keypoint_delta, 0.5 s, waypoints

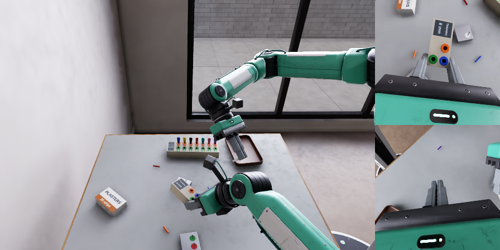R 177 546 625, 44 64 -64, -72 -18 -67, 2. L 29 600 490, -56 72 41, 69 15 71, 40. Base. Camera 688, 1 57 82, 100 -1 0

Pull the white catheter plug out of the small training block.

R556526575465554558472559562 L427529550464512425533529472 B500499500
